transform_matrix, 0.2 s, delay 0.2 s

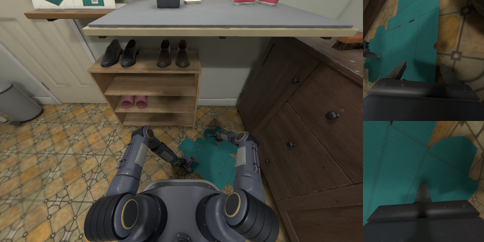R 617 -319 17, 24 -3 -97, 96 -11 24, 0. L 383 -101 43, 8 -67 -74, -68 51 -53, 90. Base. Head 0 50. Camera 49 -1 1017, 64 0 -77, 0 -100 0
right matrix: 0.112 0.965 0.238 0.617 0.994 -0.109 -0.026 -0.319 0.001 0.239 -0.971 0.017; gripper: 0.000
left matrix: -0.729 -0.679 0.083 0.383 -0.547 0.505 -0.668 -0.101 0.412 -0.532 -0.740 0.043; gripper: 0.090
base: 0.000 0.000 0.000
head: 0.000 0.879

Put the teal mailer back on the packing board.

right matrix: 0.113 0.965 0.238 0.617 0.994 -0.110 -0.025 -0.319 0.002 0.239 -0.971 0.015
left matrix: -0.729 -0.680 0.083 0.390 -0.547 0.505 -0.667 -0.105 0.411 -0.532 -0.740 0.042
